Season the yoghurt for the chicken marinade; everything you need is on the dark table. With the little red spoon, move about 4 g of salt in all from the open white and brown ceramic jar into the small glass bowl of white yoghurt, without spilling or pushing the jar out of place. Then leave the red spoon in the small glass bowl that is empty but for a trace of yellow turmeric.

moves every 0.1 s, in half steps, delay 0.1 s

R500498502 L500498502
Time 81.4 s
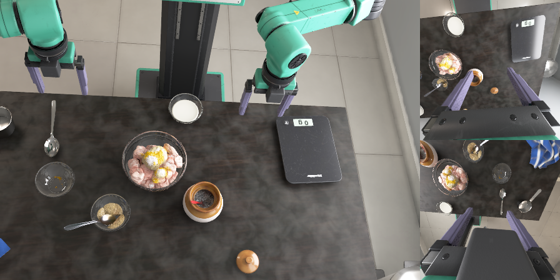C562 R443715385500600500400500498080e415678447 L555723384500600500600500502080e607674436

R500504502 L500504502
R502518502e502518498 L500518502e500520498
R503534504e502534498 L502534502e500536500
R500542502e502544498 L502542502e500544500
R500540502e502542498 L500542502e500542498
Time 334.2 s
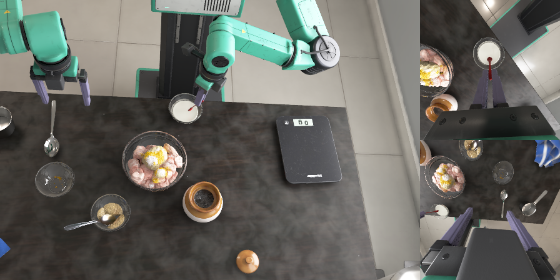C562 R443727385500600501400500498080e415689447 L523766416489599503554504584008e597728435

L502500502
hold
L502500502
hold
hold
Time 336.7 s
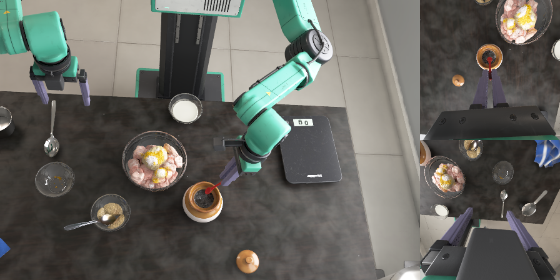C562 R443727385500600500400500498080e415689447 L537753352475596491483504598008e584711423

L500498502498500500500
hold
L503500504
hold
L501502504502500498500
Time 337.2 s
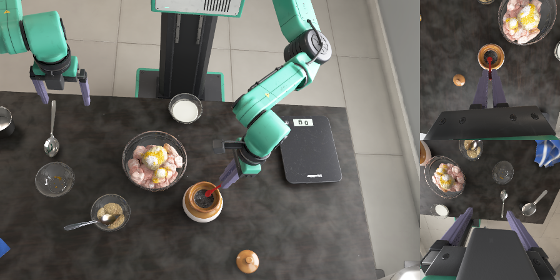C562 R443727385500600501400500498080e415689447 L537754351475596490482505598008e584711423

L495518505504506487500
L488534504506514477500
L485542505505518471500
L483546505503518469500
L481550505503516469500
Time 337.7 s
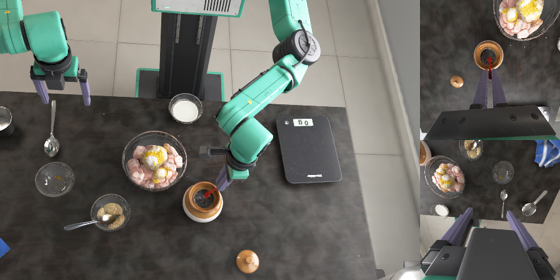C562 R443727385500600500400500498080e415689447 L535760351489599496491503600008e575710421

L481550505502516473500
L485538505500512486500
L492526503498506498500
L500514502500506510500
L504506501499510518500
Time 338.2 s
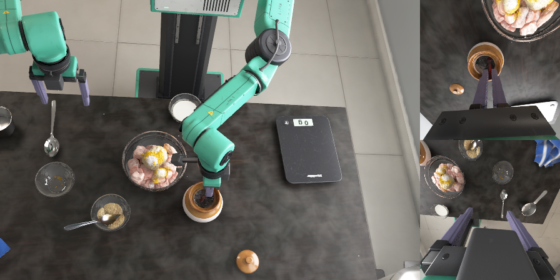C562 R443727385500600500400500498080e415689447 L530772352506600498503502600008e560711421

L504504501499512520500e538504500
L502504502499512520500
L502504500502512522500
L504506499502512524500
L506508499502512526500
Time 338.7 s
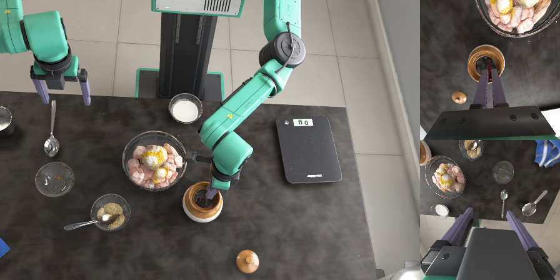C562 R443727385500600500400500498080e415689447 L531773351486599499515503599008e570713421

L504508499502512526500
L502506502501508520500
L499504504500502514500
L499500504500500510500
L499496506502500510500
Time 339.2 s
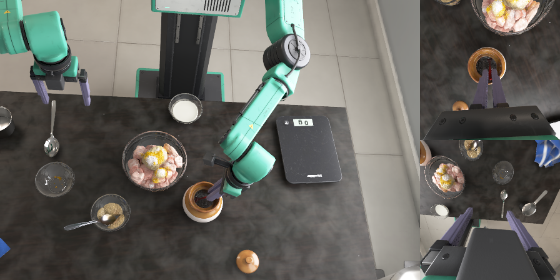C562 R443727385500600501400500498080e415689447 L531775350469595502521505598008e572715421

L501494506502500512500
L503492506502500512500
L501492506502500514500
L501494508502500514500
L499494508500500514500
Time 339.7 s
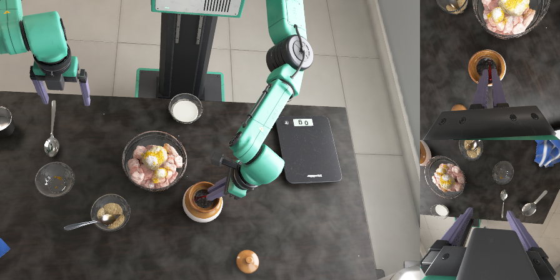C562 R443727385500600501400500498080e415689447 L531774351459591503520505598008e574715422

L501494506500500514500
L503494506502500514500
L505492503502500512500
L507488503501500508500
L511486502501500506500
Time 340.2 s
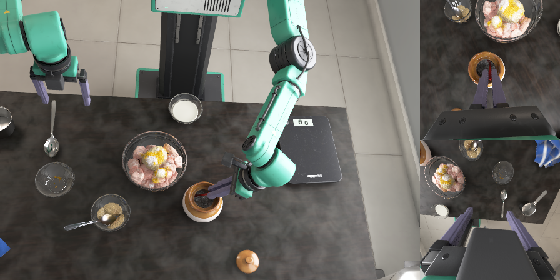C562 R443727385500600501400500498080e415689447 L531773351448585505519506598008e576716422

L514490500502498510500
L516494499501494516500
L518496499501492520500
L520498501501492520500
L518496501501490518500
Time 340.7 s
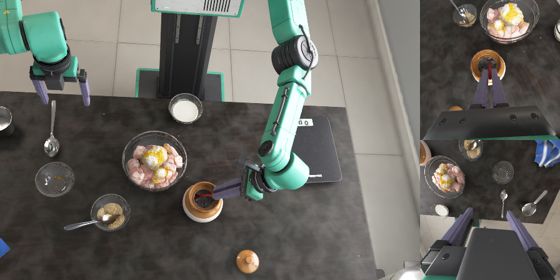C562 R443727385500600501400500498080e415689447 L535771350438579504515507599008e577716422

L517494503500488514500
L517494505500488512500
L515494506500486512500
L515494506499486518500
L515494508498486527500
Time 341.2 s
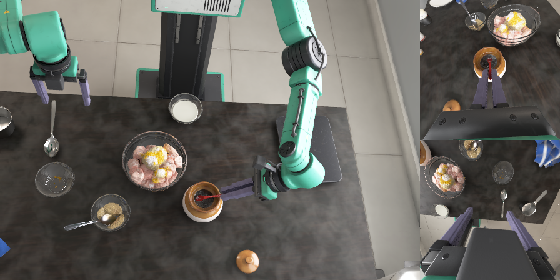C562 R443727385500600501400500498080e415689447 L539770350427568496502508600008e588722427

L513492508497486531500
L512490508497486531500e531522529
L510490511495486531500
L508490511495486531500
L506492509495488531500
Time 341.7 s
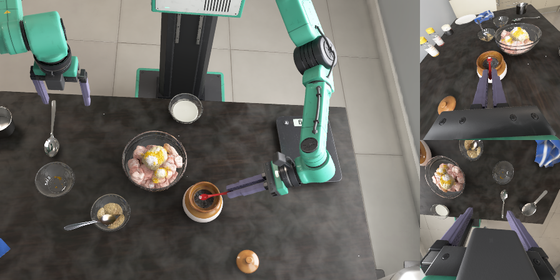C562 R443727385500600501400500498080e415689447 L542769351414548485487509599008e596728434

L506494509493490532500
L505498507493492532500
L505502505493492530500
L501502506495496519500
hold
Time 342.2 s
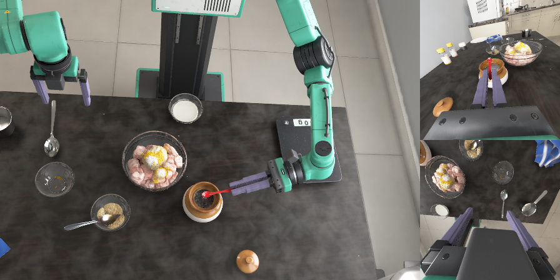C562 R443727385500600501400500498080e415689447 L544768352406521474476509597008e597735440

hold
hold
hold
hold
L498496502
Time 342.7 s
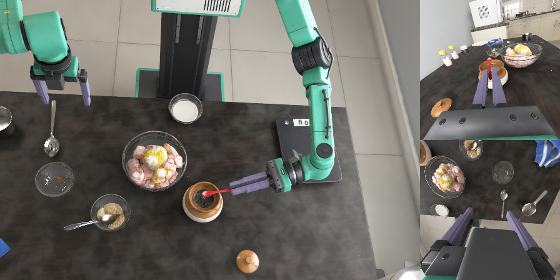C562 R443727385500600501400500498080e415689447 L544768353405518474475509596008e597736440

hold
hold
hold
L501498504498500502500
L501500504499500506500
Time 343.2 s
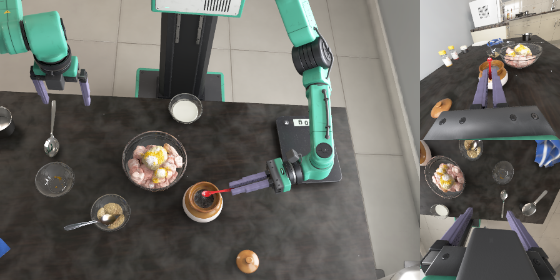C562 R443727385500600501400500498080e415689447 L544768353405518474475509596008e597736440

L498502502498500511500
L499502504496502513500
L498500512496504513500
L495500521497508509500
L493500534499512504500
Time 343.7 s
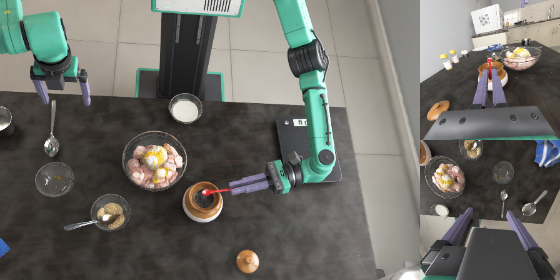C562 R443727385500600501400500498080e415689447 L543769353404509475476509597008e593736438

L493498544500516500500
L493498552502520498500
L491496556500522498500
L491498556500522498500
L489498557500524498500
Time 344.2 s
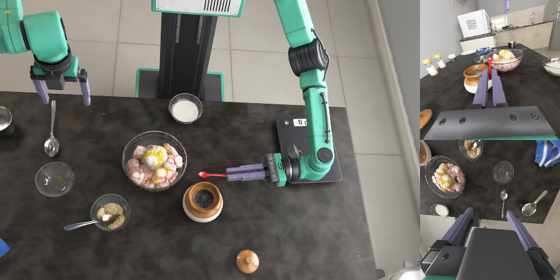C562 R443727385500600501400500498080e415689447 L541769364401508490490509599008e595738440

L489500557500524500500
L489500557500522500500
L489502557500522498500e509500505
L487504557500522498500
L487506555500522498500
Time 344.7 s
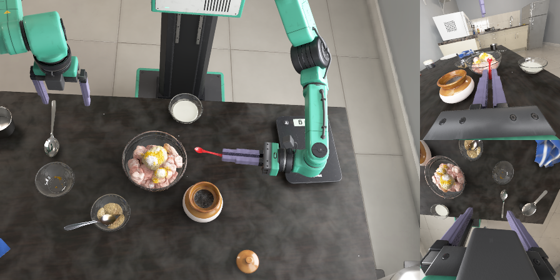C562 R443727385500600501400500498080e415689447 L539770379401509510511509599008e597739444

L487508555499522496500
L487510555499522496500
L487510555499522496500
L487512555497522494500
L487514553497522492500
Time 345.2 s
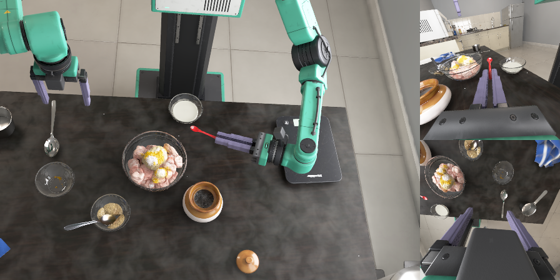C562 R443727385500600501400500498080e415689447 L535772393405513530531508595008e599741446

L485514553496520488500
L485510553493516485500
L490506550488512480500
L493502542485508474500
L495500531485504470500
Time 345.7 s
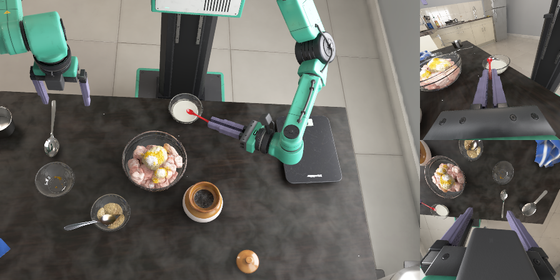C562 R443727385500600501400500498080e415689447 L531776408415530543548509587008e605740452

L495496519485500468500
L498492511483500468500
L497490505482500466500
L496486503482500466500
L495486505482500466500
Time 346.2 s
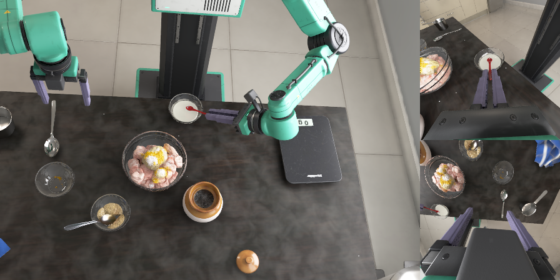C562 R443727385500600501400500498080e415689447 L530775412427557538551508586008e610736454

L493486507481500469500
L491484508481500469500
L491482508482500466500
L489482508482500466500
L487482508482500466500
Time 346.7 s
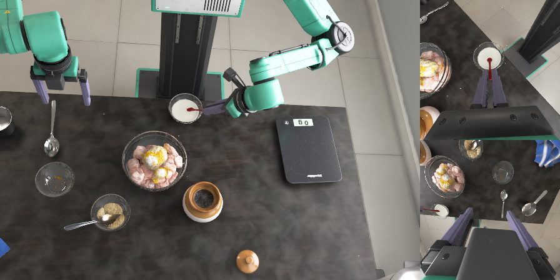C562 R443727385500600501400500498080e415689447 L528771413452584524553506584008e610731449

L485484509482500466500
L486484511482500466500
L486486511483500468500
L487488508485500474500
L491492508491500481500
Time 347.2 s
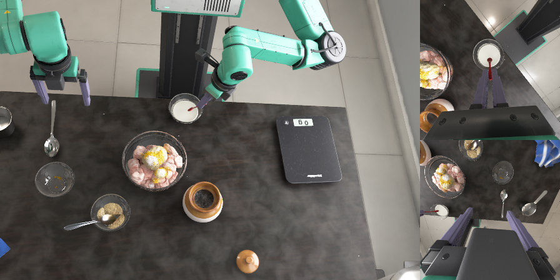C562 R443727385500600501400500498080e415689447 L524767415477597510554504584008e602730440

L497496505494500491500
hold
hold
hold
hold
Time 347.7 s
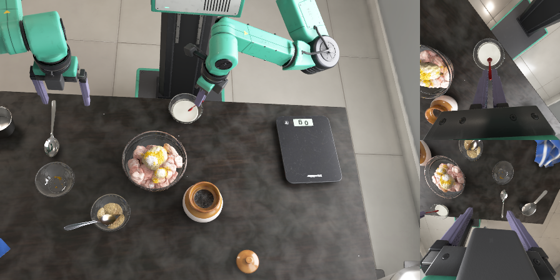C562 R443727385500600501400500498080e415689447 L523766416486599505555504584008e598730436

hold
L503500504
hold
L502500502
hold
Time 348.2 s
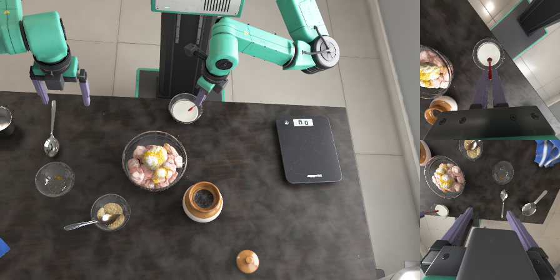C562 R443727385500600501400500498080e415689447 L523766416486599505555504584008e598730436

hold
L504488501503500506500
L508478497508500513500e522488509
L513468484512498522500
L517464471515496530500
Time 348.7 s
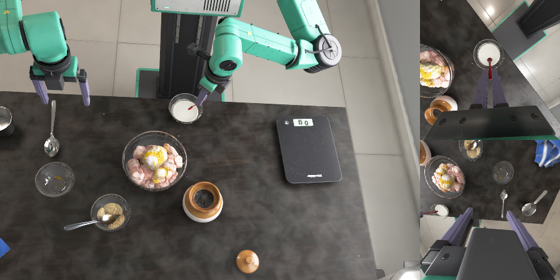C562 R443727385500600501400500498080e415689447 L523764415482598508555504584008e600729437

L517466457516494534500
L517470442515490532500
L518476436513482528500
L520480436508476525500
L520482438506474523500
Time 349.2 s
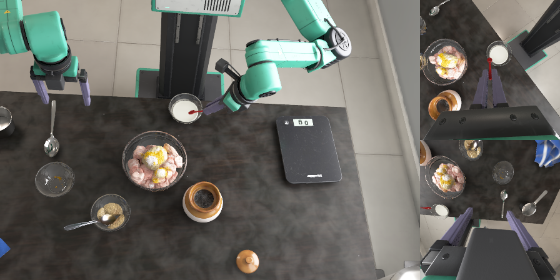C562 R443727385500600500400500498080e415689447 L528756402454587518546506589008e606727441

L518486436506472521500
L515494433503468518500
L512502429502466514500
L510504427500464510500
L508504426497464509500
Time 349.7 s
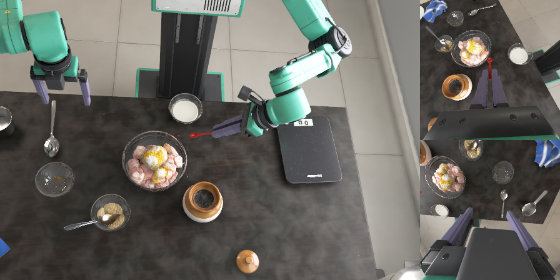C562 R443727385500600500400500498080e415689447 L532754384435576507519506598008e606728442

L506502426497462507500
L504500426499462504500
L502498425498462502500
L498500425498464500500
L497510436498468498500
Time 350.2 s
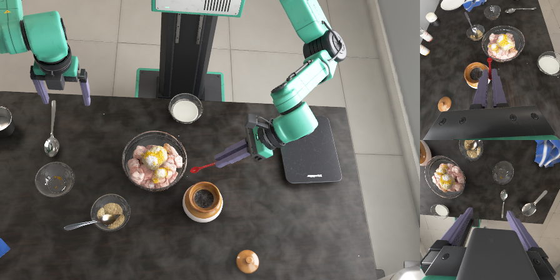C562 R443727385500600500400500498080e415689447 L533755363432572485485507599008e602729439

L500520449498472498500
L499526468498482498500
L498524486498492500500
L500520498
L502514502500498500500
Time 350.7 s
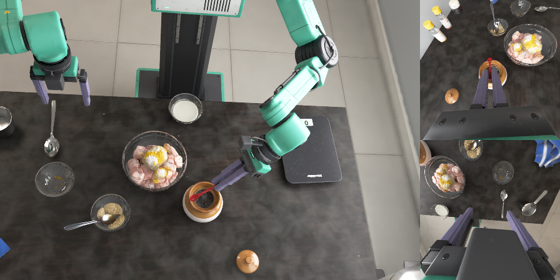C562 R443727385500600500400500498080e415689447 L532760351437572471465507594008e598730437

L502510502500498498500
L501512504
L501512504
L503508504500500498500
L511486506506500487500
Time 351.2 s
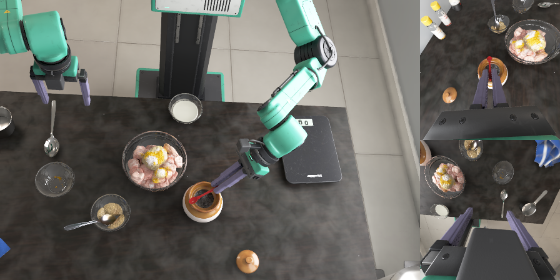C562 R443727385500600500400500498080e415689447 L533764351438572470464508593008e598732437

L518466509512500476500
L516462510513500469500
L510472509513500469500
L507480505513500469500
L505482503513500469500
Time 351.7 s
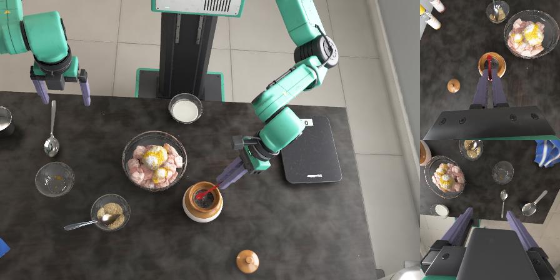C562 R443727385500600501400500498080e415689447 L536758352454586477466507594008e595725432

L505484503513500469500
L503486504511500470500
L503488504510500476500
L503492504507500483500
L502496502503500491500
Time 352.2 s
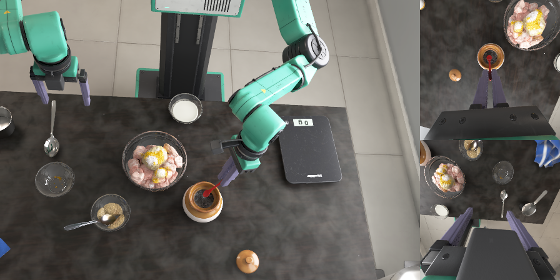C562 R443727385500600501400500498080e415689447 L537754352479597488467505594008e584716424

L502498502
hold
hold
hold
L496518503507492491500
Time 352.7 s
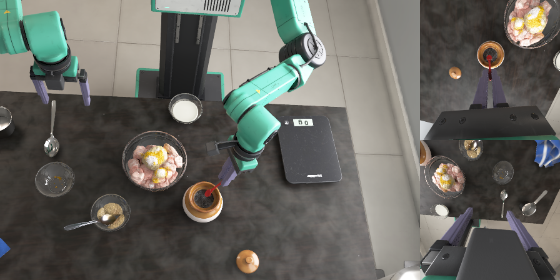C562 R443727385500600501400500498080e415689447 L537754352483598489467505594008e582714423

L492540501511486482500
L490548500511484480500
L490550500507484483500
L489550498506484485500
L489548498506486487500
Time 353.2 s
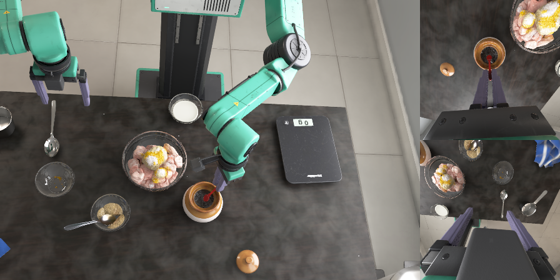C562 R443727385500600501400500498080e415689447 L534764352497600496457502590008e570714421

L491538497501492494500
L494526499496496503500
L500516500493488509500e529516501
L502508502488480514500
L499506504487478516500
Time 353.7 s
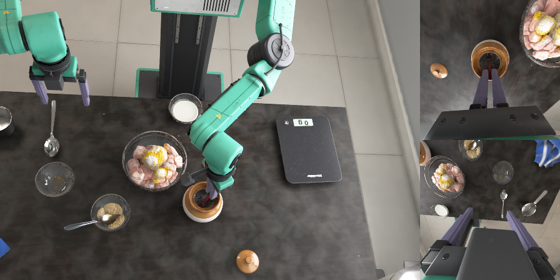C562 R443727385500600501400500498080e415689447 L532773351500600497448503586008e563715421

L492506503485478519500e522568525
L492506501485476519500e484592537
L498508502486474514500e466584540
L502506502489484508500e472550527
L502504500493494505500
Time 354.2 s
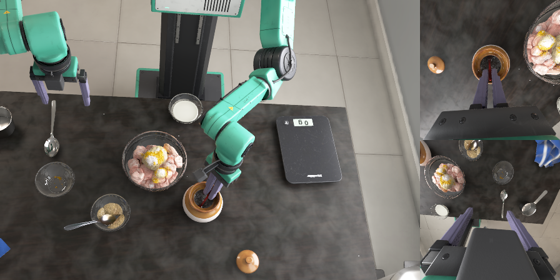C562 R443727385500600501400500498080e415689447 L530775351486597482431504572008e568733428

L502500502491500508500e496522515
L505498503489500510500
L503498504488500510500e502530524
L503496504486500511500e496532527
L503498504486500513500
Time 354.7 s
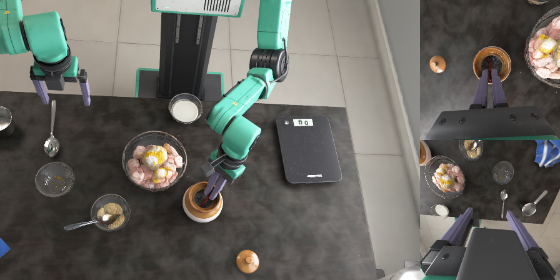C562 R443727385500600501400500498080e415689447 L531775351479594473428505570008e568741434

L502498502486500513500e496526527
L502498500486500511500e488526526
L502498500486500511500e486524527
L502496502488500510500
L503492504491500508500e489514518
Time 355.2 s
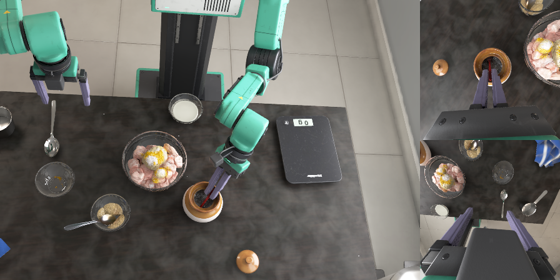C562 R443727385500600501400500498080e415689447 L531775350469587461428506569008e566749442

L505488505e483506509
L505486507e486500500
L506486511500502500500e490502502
L510488512496506503500e493506507
L510490512495508505500
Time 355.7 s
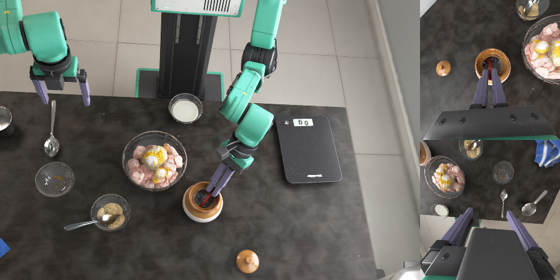C562 R443727385500600501400500498080e415689447 L532772352466584457428506569008e563751445

L512492512495510507500
L514494512493512507500
L514494512491512510500
L514496512491514510500
L514496512492514512500
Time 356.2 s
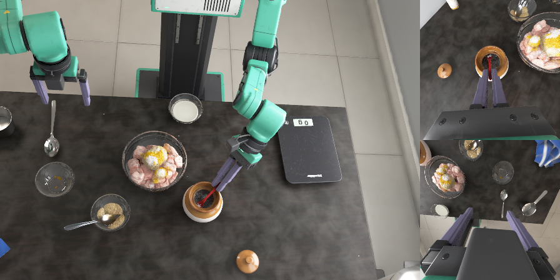C562 R443727385500600501400500498080e415689447 L535771355457579456435507575008e565754449

L516496510489514516500
L517494505483516521500
L515492504482516523500
L513492504482516525500e528504511
L512492502484516525500e530500507
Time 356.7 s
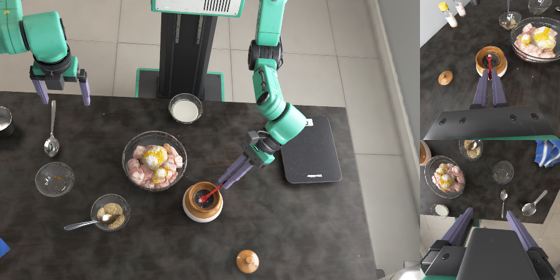C562 R443727385500600501400500498080e415689447 L539769356439565454445507583008e569756453

L514492500484516525500
L512492500484514527500
L508494501485512529500
L508498501485510529500
L506500501486508527500
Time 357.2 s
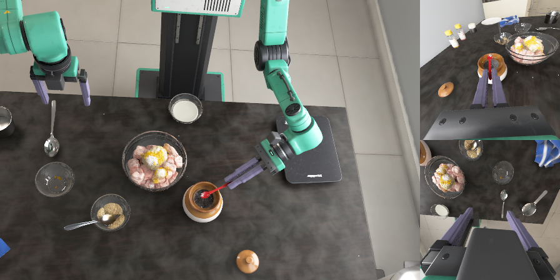C562 R443727385500600501400500498080e415689447 L542768356420540456455507589008e574756454

L504500501490504516500
hold
hold
hold
hold
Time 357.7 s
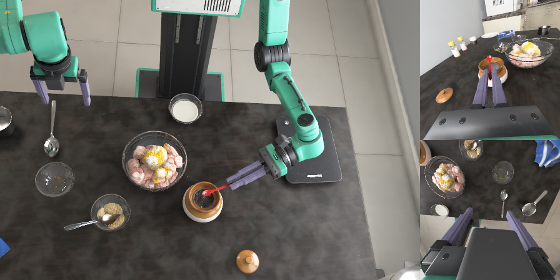C562 R443727385500600501400500498080e415689447 L543768356414527457457508590008e574756454

hold
hold
L501498506500502502500
L500498510500506502500
L499500516498508502500
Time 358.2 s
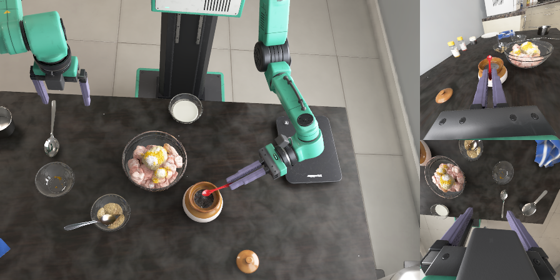C562 R443727385500600501400500498080e415689447 L543768356414526457458508590008e574756454

L499500520498510502500
L500500526499512504500
L499500531499516504500
L496500535499520504500
L494500539499522504500
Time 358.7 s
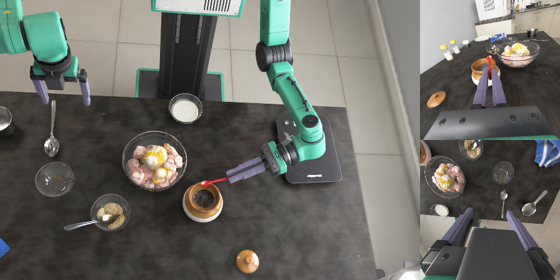C562 R443727385500600501400500498080e415689447 L542769361409524466467508594008e576756454

L495500543498524502500
L494500550500526500500
L492498550500526500500
L490500550500526500500
L490502550500528500500e517494495
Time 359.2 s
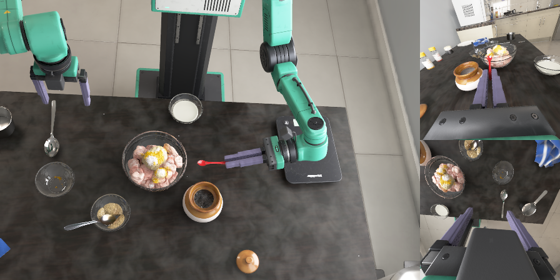C562 R443727385500600501400500498080e415689447 L540769373403522486488508599008e579755454

L490502550500528500500e526492496
L490504548500526500500e526492498
L490508548500526500500e524490498
L490510550500526498500e524490496
L488510549500526498500e522490496
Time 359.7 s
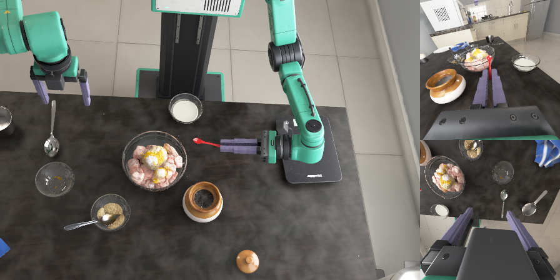C562 R443727385500600501400500498080e415689447 L537770386403522510513508599008e584754454

L486512549499526496500e519490495
L486512549499526496500e517490495
L486512549499526494500e517490495
L486514549497524492500e518492497
L486512549494522489500e521492505
